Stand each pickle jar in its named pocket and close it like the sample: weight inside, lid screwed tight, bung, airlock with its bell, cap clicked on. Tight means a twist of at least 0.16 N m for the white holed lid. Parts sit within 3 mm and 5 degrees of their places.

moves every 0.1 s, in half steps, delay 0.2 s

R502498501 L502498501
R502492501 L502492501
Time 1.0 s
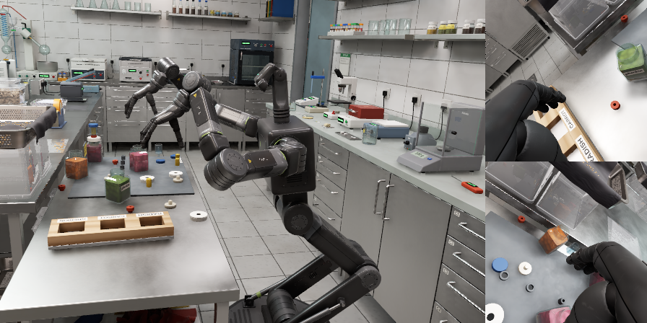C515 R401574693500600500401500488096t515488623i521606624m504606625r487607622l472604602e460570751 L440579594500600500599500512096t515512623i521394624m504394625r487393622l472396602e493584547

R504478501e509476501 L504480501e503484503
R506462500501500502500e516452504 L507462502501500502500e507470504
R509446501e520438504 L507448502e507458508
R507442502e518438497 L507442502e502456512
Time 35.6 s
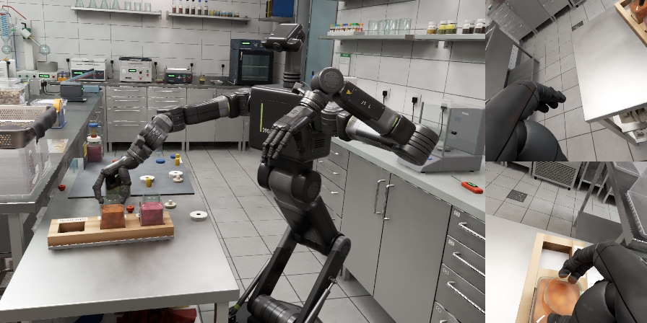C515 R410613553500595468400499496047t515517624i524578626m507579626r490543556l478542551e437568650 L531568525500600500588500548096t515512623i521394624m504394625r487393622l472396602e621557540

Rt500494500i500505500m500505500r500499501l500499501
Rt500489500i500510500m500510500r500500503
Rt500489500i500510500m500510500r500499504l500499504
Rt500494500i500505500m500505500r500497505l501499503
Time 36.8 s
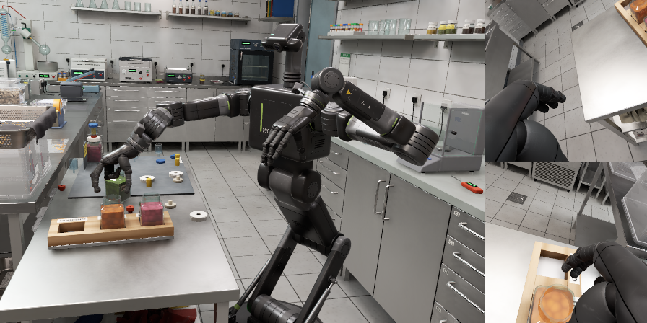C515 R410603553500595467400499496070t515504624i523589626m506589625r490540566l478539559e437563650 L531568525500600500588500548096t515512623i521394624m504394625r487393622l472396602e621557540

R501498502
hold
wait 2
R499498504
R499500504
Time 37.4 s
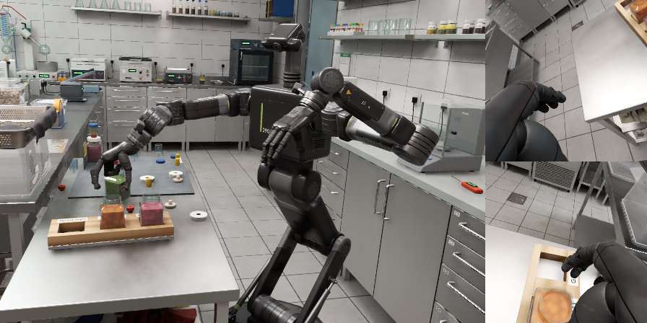C515 R410602553500595468400499496070t515504624i523589626m507589625r490540566l478539560e437562650 L531568525500600500588500548096t515512623i521394624m504394625r487393622l472396602e621557540

hold
hold
hold
R495488525504500501500m500501500
R488480550509498501500
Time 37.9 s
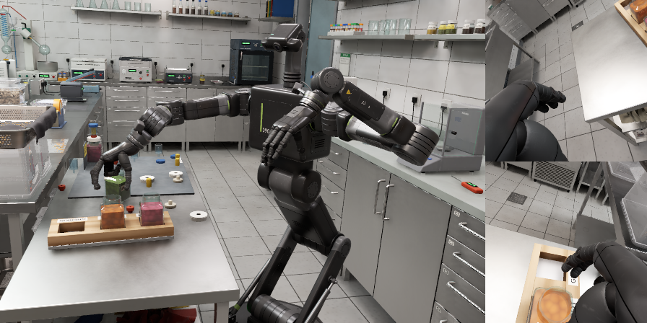C515 R410602553501595468400499496070t515504624i523589626m507589625r490540566l478539560e436562650 L531568525500600500588500548096t515512623i521394624m504394625r487393622l472396602e621557540

R480472577513498500500e468490552
R476474593515498502500
R475476602517496501500
R475480604519496500500
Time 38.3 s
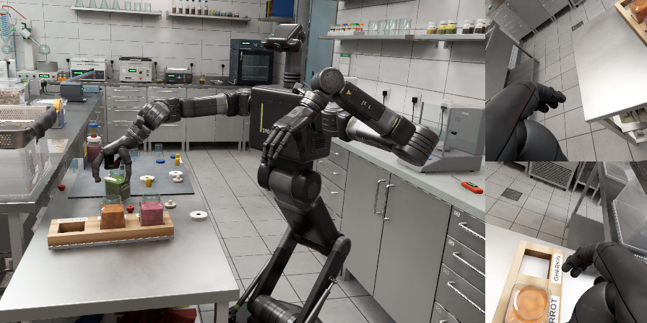C515 R408600561500596473400499496070t515504624i523589626m507590625r490540566l478539560e433561656 L531568525500600500588500548096t515512623i521394624m504394625r487393622l472396602e621557540

R475486604519496500500
R475492602519496500500
R475500604519496500500
R474506606519496500500
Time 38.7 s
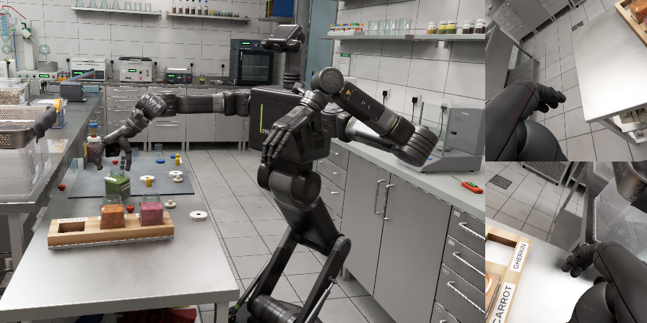C515 R403596584499599485400498493070t515504624i523589626m507590625r490540566l478539560e427558671 L531567525500600500588500548096t515512623i521394624m504394625r487393622l472396602e620558540

R475512604520496502500
R475516602520496502500
R476522599517496501500
R476528599517496501500
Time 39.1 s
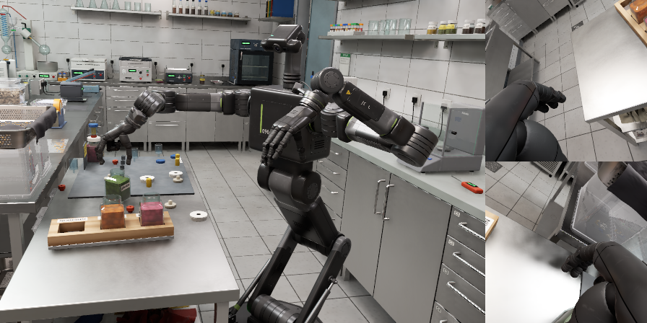C515 R398597602499600497400498490070t515504624i523589626m507590625r490540566l478539560e424557686 L531568525500600500588500548096t515512623i521394624m504394625r487393622l472396602e620558540

R480528586515498502500
R484524570513498502500
R491514540
hold
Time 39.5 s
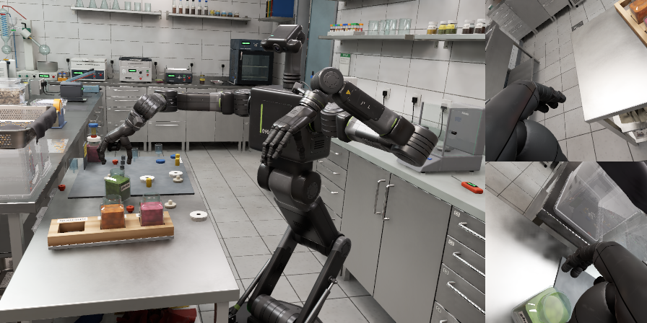C515 R393603623497600509401498487070t515504624i523589626m507590625r490540566l478539560e424558700 L531567525500600500588500548096t515512623i521394624m504394625r487393622l472396602e620558540

hold
R500498500
hold
hold
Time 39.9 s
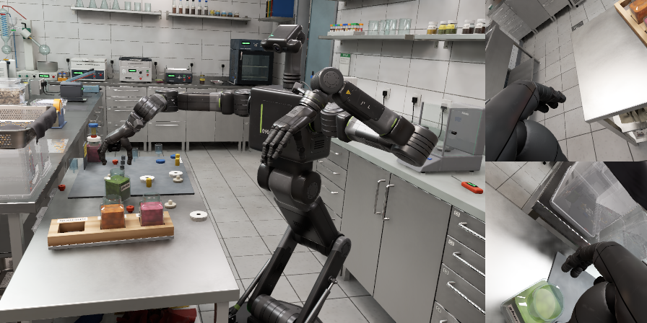C515 R393605627497599511401498487070t515504624i523589626m507590625r490540566l478539560e424558704 L531567525500600500588500548096t515512623i521394624m504394625r487393622l472396602e620558540

hold
R500498500
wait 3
R503514503499500498500
R502530508
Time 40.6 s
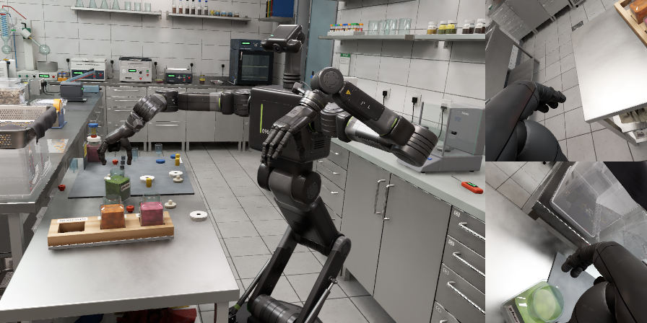C515 R392605626497599511401498487070t515504624i523589626m507590625r490540566l478539560e424558704 L531567525500600500588500548096t515512623i521394624m504394625r487393622l472396602e620558540

R501542510
R500540508499500498500
R500534506
R499528504
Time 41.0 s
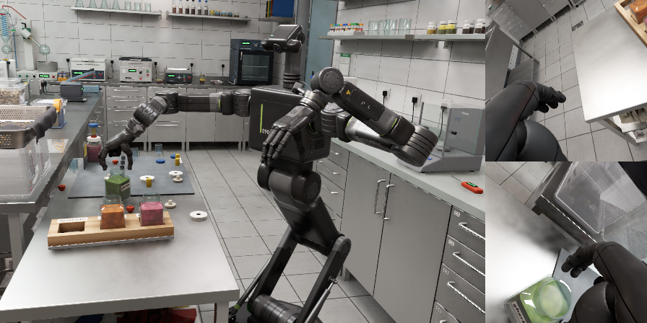C515 R393611627498599511401499487070t515504624i523589626m507590625r490540566l478539560e424560705 L531567525500600500588500548096t515512623i521394624m504394625r487393622l472396602e620558540

hold
R501506502
hold
hold
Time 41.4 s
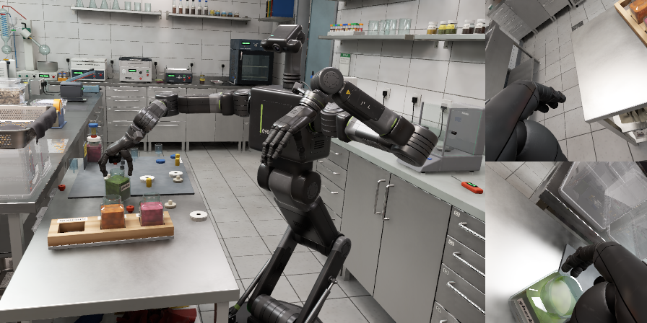C515 R393615628499599511401500487070t515504624i523589626m507590625r490540566l478539560e424562705 L531567525500600500588500548096t515512623i521394624m504394625r487393622l472396602e620558540

hold
Rt500505500i500497499m500495500
hold
Rt500505500i500496500m500495500
Rt500504500i500494500m500495500
Rt500504500m500495500
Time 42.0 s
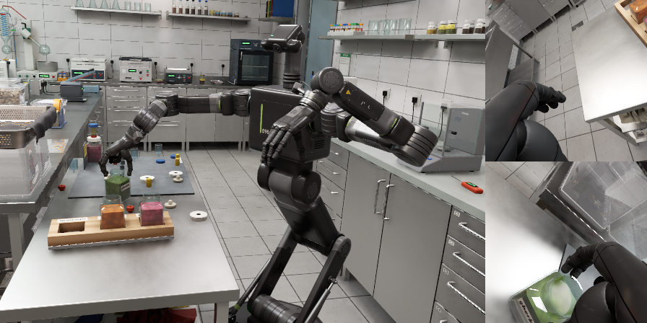C515 R393616628499599511401500487064t515508624i523587625m506586625r490540566l478539560e424563705 L531567525500600500588500548096t515512623i521394624m504394625r487393622l472396602e620558540

Rt500504500i500495500m500495500
Rt500504500i501495500m500495500
Rt500504500i501495500m500495500
Rt500504500i500495500m500495500
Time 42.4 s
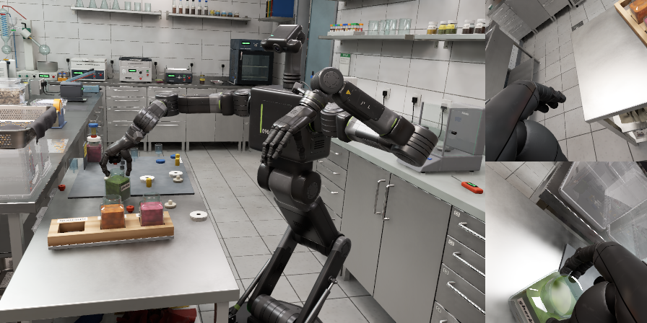C515 R393616628499599511401500487053t515512624i523581625m506580625r490540566l478539560e424563705 L531567525500600500588500548096t515512623i521394624m504394625r487393622l472396602e620558540

Rt500501500i499500500m500499500
R502498501t501518497i499493499m500493498r500500498l500500499
Rt503536491i499484497m499485495r500500497l501500497
Rt505546483i498477494m499478492r500500497
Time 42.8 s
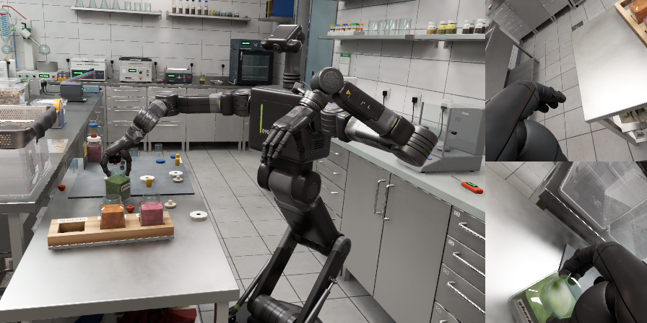C515 R392616628499599511401500487048t515514625i523577625m506577625r490540566l478539559e424562705 L531567525500600500588500548096t515512623i521394624m504394625r487393622l472396602e620558540

Rt504543484r500500497l501501497
Rt504545483i497474493m500475491r500500497
Rr500500497l500500498
Rr500500497l500500498
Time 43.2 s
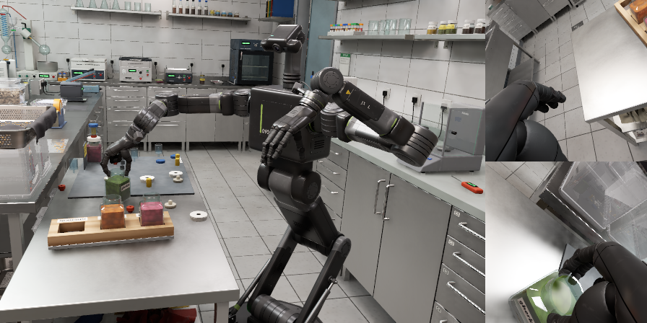C515 R393616628499599511401500487044t515518624i524577625m506577625r490540562l479540556e424563705 L531567525500600500588500548096t515512623i521394624m504394625r487393622l472396602e620558540

hold
R499496502t503539487i498479495m499479493r500501497l500501498
R499492502t503533491i498483497m499482495l500501498
R499484502l500501498
R501476502t503535489i497481496m499481494r500501499
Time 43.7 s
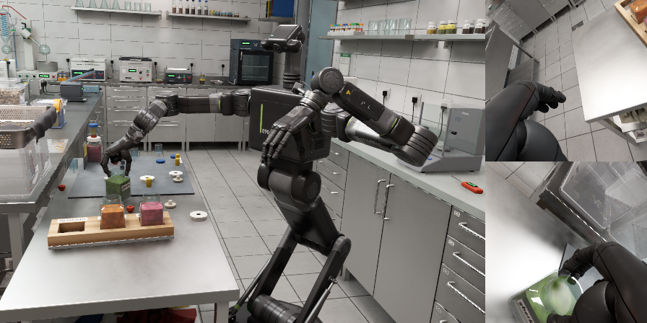C515 R393616628499599511401500487044t515517624i524576625m507577625r490540559l479540554e424562705 L531567525500600500588500548096t515512623i521394624m504394625r487393622l472396602e620558540

R502462499t503540487i497479495m499478493
R502444499t504544484i497476494m499476492r499501499
R502442499t504545482i497475493m499475491r499501499
R502462501r499502499
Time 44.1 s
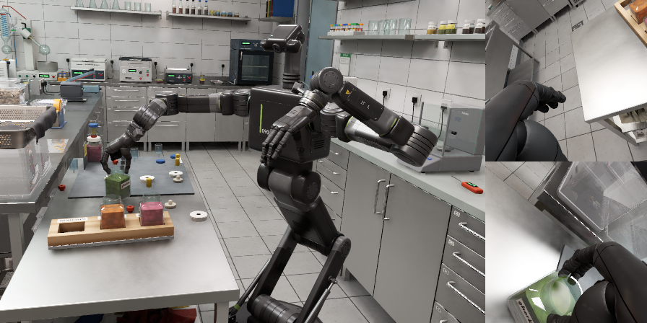C515 R393613628499599511401500487044t515517624i524576626m506577626r490541557l478541551e424561706 L531567525500600500588500548096t515512623i521394624m504394625r487393622l472396602e620558540

hold
hold
hold
R485474500500494500500
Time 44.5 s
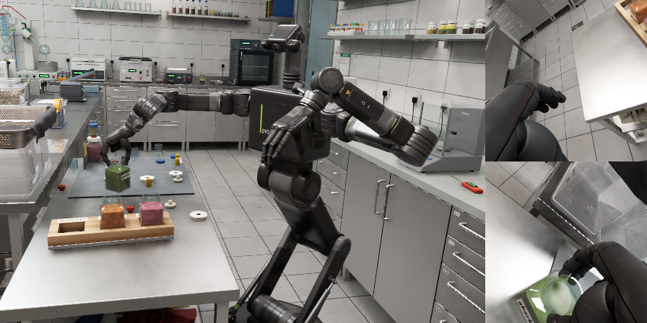C515 R393605628499599511401500487044t515517624i523576625m506576626r490543556l478542551e424559706 L531567525500600500588500548096t515512623i521394624m504394625r487393622l472396602e620558540

R468450497498490501500
R448426495496484501500
R437420492496480499500
R429418493495478497500
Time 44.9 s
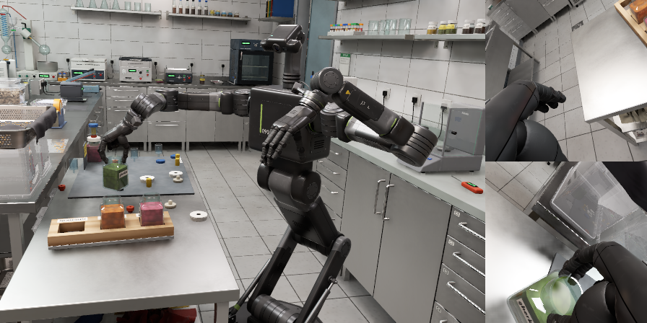C515 R391603628499599511401500485044t515517624i523576625m506576626r489543556l478542551e424558706 L531568525500600500588500548096t515512623i521394624m504394625r487393622l472396602e620558540

R426422491495478497500
R420428491494476500500
R417436490494474500500
R424450492496476499500
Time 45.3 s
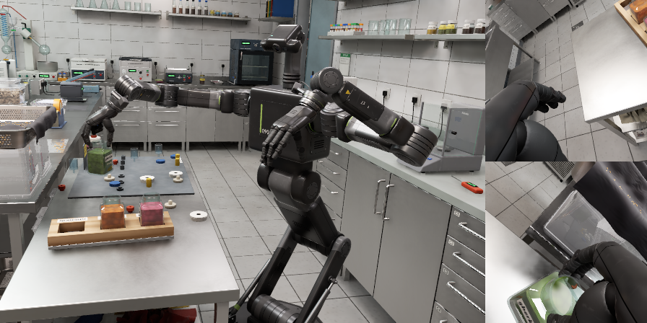C515 R376587626499600507405501470044t515517624i523576625m506576626r489543556l478542551e424553704 L531567525500600500588500548096t515512623i521394624m504394625r487393622l472396602e620558540

R435464493496478499500
R463480497
R487490500498494501500
R502492499
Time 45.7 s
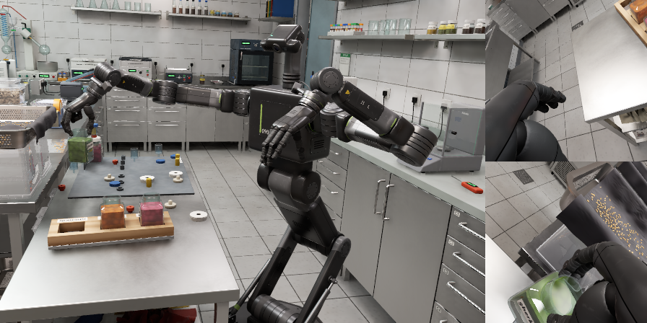C515 R360578624500600504411502455044t515517624i523576625m506577626r489543556l478542551e424549697 L531567525500600500588500548096t515512623i521394624m504394625r487393622l472396602e620558540

hold
hold
B501501504
B502503516
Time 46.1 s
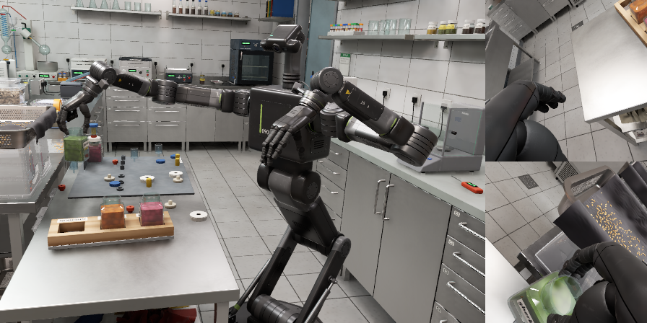C515 R358577623500600503412501452044t515517624i523576625m506577626r489543556l478542551e424549696 L531567525500600500588500548096t515512623i521394624m504394625r487393622l472396602e620558540

B505507533
B507510549
B509513560
B509514565
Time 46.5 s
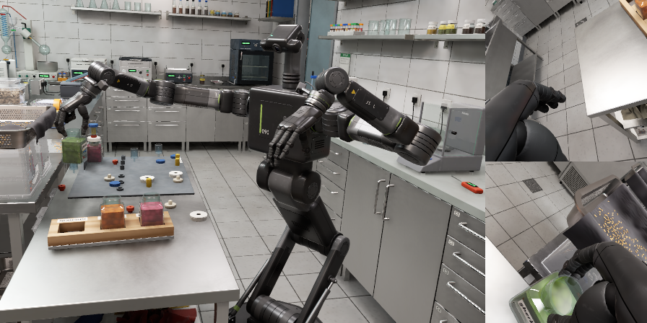C515 R360578614499600503415501448044t515517624i523576625m506577626r489543556l478542551e422549688 L537567524500600500585500552096t515512623i521394624m504394625r487393622l472396602e626558542

B509515566
B508513560
B507510550
B505507535
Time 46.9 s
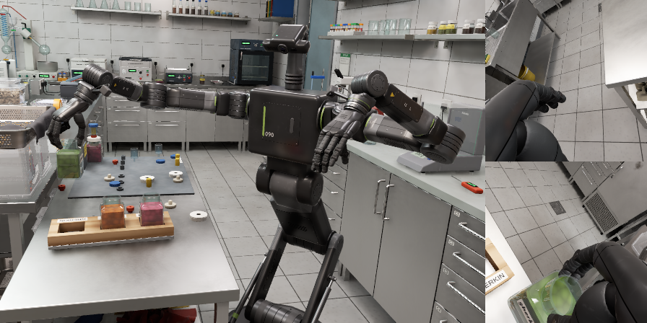C515 R373578571499600503426501433044t515517624i523576625m506577626r489543556l478542551e419549658 L564568516500600500574500567096t515512623i521394624m504394625r487393622l472396602e647558552

B503504517
hold
hold
R499496504
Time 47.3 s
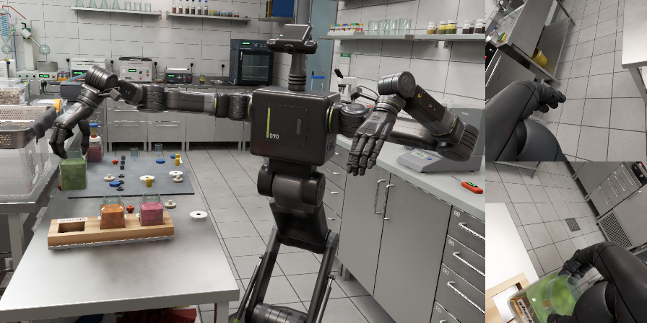C515 R385577549498600503434501425044t515517624i523576625m506577626r489543556l478542551e421549640 L580568515500600500566500575096t515512623i521394624m504394625r487393622l472396602e659558560

hold
hold
R502524493
R500556487
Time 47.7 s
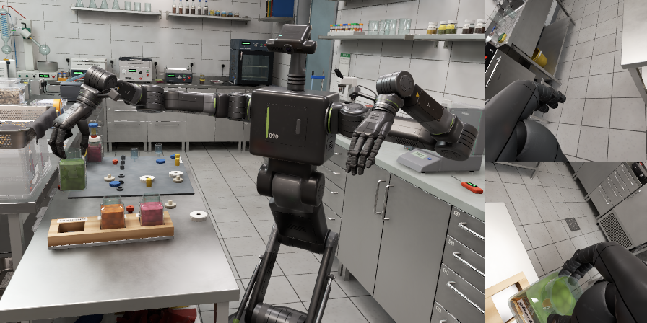C515 R384578550498600503433501425044t515517624i523576625m506577626r489543556l478542551e420549640 L579567516500600500566500575096t515512623i521394624m504394625r487393622l472396602e659558560

R497576484t503545483
R497574482
R497574484
R500570485
